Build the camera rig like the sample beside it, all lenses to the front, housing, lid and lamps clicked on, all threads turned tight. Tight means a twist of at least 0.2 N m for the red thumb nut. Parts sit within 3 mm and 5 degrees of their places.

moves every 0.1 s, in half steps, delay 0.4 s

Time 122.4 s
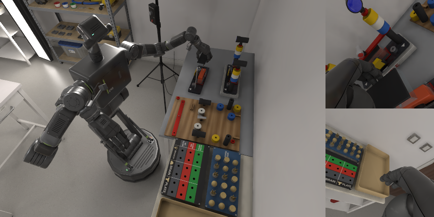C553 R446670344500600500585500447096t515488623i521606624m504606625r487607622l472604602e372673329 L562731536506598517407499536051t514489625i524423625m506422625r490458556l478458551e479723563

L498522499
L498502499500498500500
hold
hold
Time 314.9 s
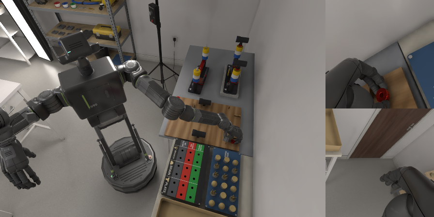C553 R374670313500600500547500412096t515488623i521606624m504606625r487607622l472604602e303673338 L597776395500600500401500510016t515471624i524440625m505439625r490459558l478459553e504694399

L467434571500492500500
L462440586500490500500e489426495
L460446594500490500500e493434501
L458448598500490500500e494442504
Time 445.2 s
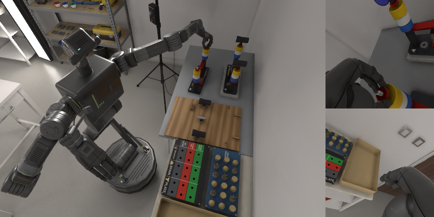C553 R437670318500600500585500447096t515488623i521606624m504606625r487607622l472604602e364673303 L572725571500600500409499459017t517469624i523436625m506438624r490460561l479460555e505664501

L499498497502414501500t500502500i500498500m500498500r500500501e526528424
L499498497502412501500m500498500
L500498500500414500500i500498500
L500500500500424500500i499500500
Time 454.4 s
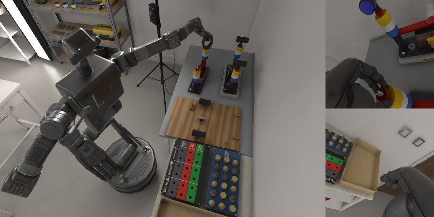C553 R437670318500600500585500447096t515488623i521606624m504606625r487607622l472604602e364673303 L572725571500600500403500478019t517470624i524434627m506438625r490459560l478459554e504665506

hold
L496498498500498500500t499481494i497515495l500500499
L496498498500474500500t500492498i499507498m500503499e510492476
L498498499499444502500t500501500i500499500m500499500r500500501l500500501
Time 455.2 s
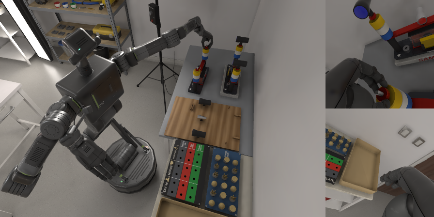C553 R437670318500600500585500447096t515488623i521606624m504606625r487607622l472604602e364673303 L572725571500600500402500479018t515470624i526434626m506438625r490458558l478459553e504664507

L500500500500426500500t500497500i498505499m501499500r500501507l501502506
L500500500500454500500t500494499i498508498m500502499r500501506
L498498499500484500500t501486497i498511497m500507498r500500502l501500502
L497498501500518500500t502480494i497514496m500509497r500500497l501499497
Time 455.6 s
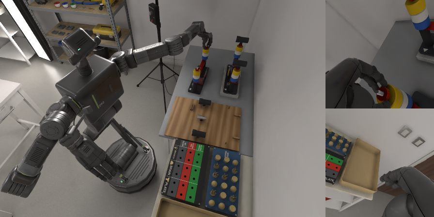C553 R437670318500600500585500447096t515488623i521606624m504606625r487607622l472604602e364673303 L572725571500600499430499429023t516472624i526432626m506436625r490458559l478459554e508669493

L498498499500546500500t502480494r500500497l501499497
L498498499498566499500r500500497l501500498e490448520
L496498498498578499500i498514496r500500497l500500498
L496498498500586500500t500488496i499512497m500503499l500500498
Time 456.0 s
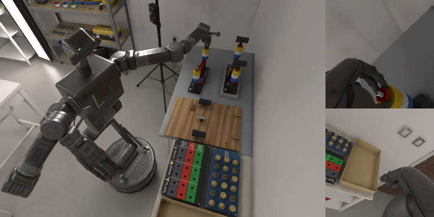C553 R438670318500600500585500447096t515488623i521606624m504606625r487607622l472604602e364673303 L572725571500600500458500409021t514472624i525433626m506438624r490459565l479461559e510677490

L498498499501584498500t499488497r500499497l500500498e476468571
L498498499500574500500t499486496m500504499l500499498
L496498498500558500500t499484495i498513496m500505498r500499498l500499498
L496498498500532500500t499486496i498511497m500504499r500499498
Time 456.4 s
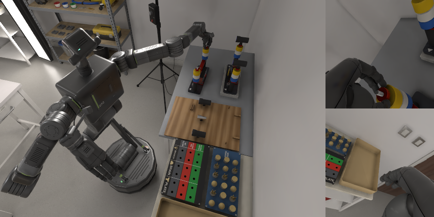C553 R437670318500600500585500447096t515488623i521606624m504606625r487607622l472604602e364673303 L572725571500600499424499435019t516470624i524433626m506439624r490459561l479460555e508668494

Lt499485495i497512496m500505498l500499499
L496498498500502500500t499484495i497513496r499499499
Lt499485495
Li498513496
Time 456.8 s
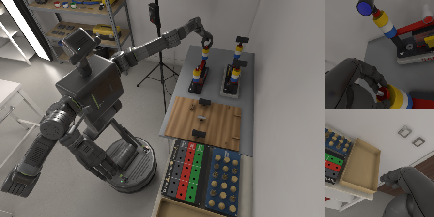C553 R437670318500600500585500447096t515488623i521606624m504606625r487607622l472604602e364673303 L572725571500600500402500481019t516470624i525434626m506439624r490458558l479459552e503665508

Lt499490497i498509498m500504499
Lt500497499i499503499m500501499
L496498498500502500500t500501500i500499500m500499500
Lt500501500i500498500m500499500
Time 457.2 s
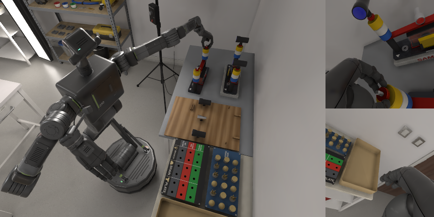C553 R438670318500600500585500447096t515488623i521606624m504606625r487607622l472604602e364673303 L572725571500600500401500486019t516470624i525434626m506439624r490457556l478458551e503665509

L498498499500500500500t500502500i500498500m500498500
L499498497t500503500i500497500m500498500
L499498497500488500500t500505500i500496500m500496500
L499498497500454500500t500505500i500496500e516492450
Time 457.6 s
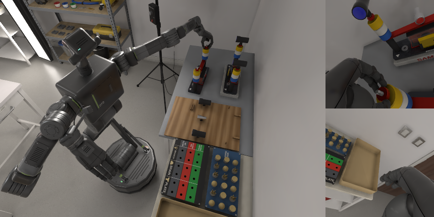C553 R437670318500600500585500447096t515488623i521606624m504606625r487607622l472604602e364673303 L572725571500600500401500487021t516471624i525432626m506437624r490457556l478458551e503665510

L500498496502420501500t500505500i500498500m500498500
L500498496502406501500
L499498497502406501500t500500501
L500498500500410500500t500498500
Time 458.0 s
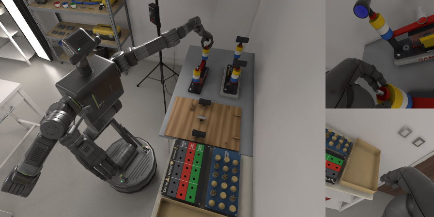C553 R437670318500600500585500447096t515488623i521606624m504606625r487607622l472604602e364673303 L572725571500600499402500480027t516474624i525429626m506434624r490457556l478458551e503665509

L502498501500414500500t500498500m500499500r500501501l500501501
L499498502500428500500t499496500i499509499m500503501r500502510l501503508
L497498501500458500500t499492500
Lt499497500i499508499m500503501
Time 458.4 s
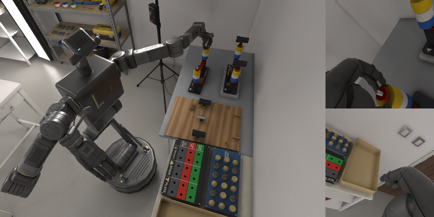C553 R437670318500600500585500447096t515488623i521606624m504606625r487607622l472604602e364673303 L572725571500600500434500424032t516477624i525427626m506433624r490457556l478458551e508670493

Lt500498499i499503499
Lt501487496i499509497m500506497r500500498l500499499
Lt502475491i498514495m499511495r500500497l501500497
L496498500500516500500t503471489i498517494m499512494l501500497
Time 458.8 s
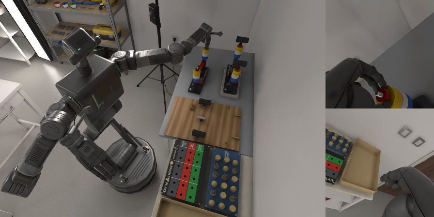C553 R438670318500600500585500447096t515488623i521606624m504606625r487607622l472604602e364673303 L572725571500600500470500405024t515473624i524433626m506435625r490460565l479461559e510680491

L496498500500548500500i497518494r500500497l501499497
L496498500498576499500r500500497l501499497
L496498500499588497500t500473490m500511496e490434524
L496498500501590498500t499474490i497519494r500499497l500500498
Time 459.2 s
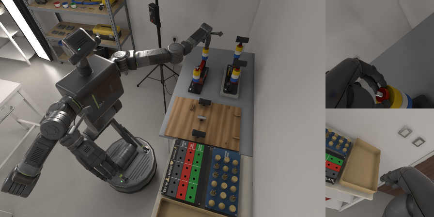C553 R438670318500600500585500447096t515488623i521606624m504606625r487607622l472604602e364673303 L573725571500600500469500405020t516470623i525434625m506438624r490460564l479461557e510680492

L496498500500592500500
L497498501500592500500r500499497l500499498
L497498501498568499500
L496496500498540499500e481494547
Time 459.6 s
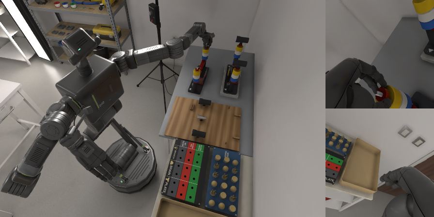C553 R438670318500600500585500447096t515488623i521606624m504606625r487607622l472604602e364673303 L572725571500600500426500433018t518469623i525433626m505438624r490460560l479460554e509671492

L497496501500516500500t497474489r500499498l500499499
L497496501500506500500
hold
hold
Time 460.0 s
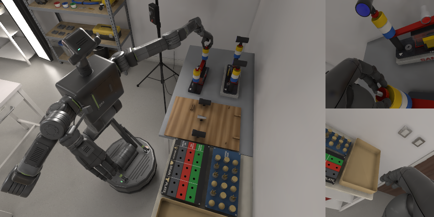C553 R437670318500600500585500447096t515488623i521606624m504606625r487607622l472604602e364673303 L572725571500600500402500482018t518469623i525434626m505438624r490458557l479459552e504666506

L497498501500468500500t497480493i497514496m500508497
L497498501500436500500t499493498i499505499m500503499
L497498501501418503500t501500500i500499500m500499500
L496498503501414503500t503501500i500498500
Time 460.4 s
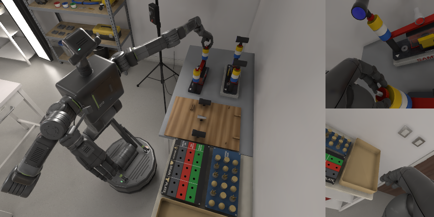C553 R438670318500600500585500447096t515488623i521606624m504606625r487607622l472604602e364673303 L572725571500600500401500486018t518469623i526434626m505438624r490458556l478459551e503665509

L496498503502412501500t502502500i499498500m500500499e519546443
L497498501500416500500t501502500i499497500m500499500
L501498498500430500500t498500500i498504499m501499500r500502510l501502509
L501498498500458500500t498492498i498508498m501503499r500502509l501502507
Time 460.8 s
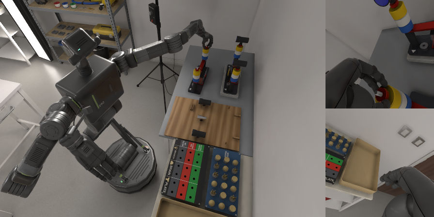C553 R437670318500600500585500447096t515488623i521606624m504606625r487607622l472604602e364673303 L572725571500600499416499446021t516470624i526433626m505436625r490458556l478459551e507667498

L501498498500492500500t500484496i497512497m500507498r500500504l500501503
L498498499500526500500i498511497r500500497l500500498
L496498498498550499500m500503499r500500497e496462507
L496498498498570499500t502484496i498512497m500503499r500500497l501499498
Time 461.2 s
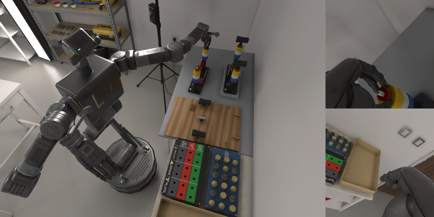C553 R438670318500600500585500447096t515488623i521606624m504606625r487607622l472604602e364673303 L572725571500600500456500410024t516473624i525432626m506436624r490459561l479460556e510676490

L498498499500580500500m500504499r500500497l501499498
L498498499501586498500t499486496l500499498e479452561
L498498499501580498500t497484495i498514496m500504498r500499497l500500498
L499498497500570500500t495484495l500500498
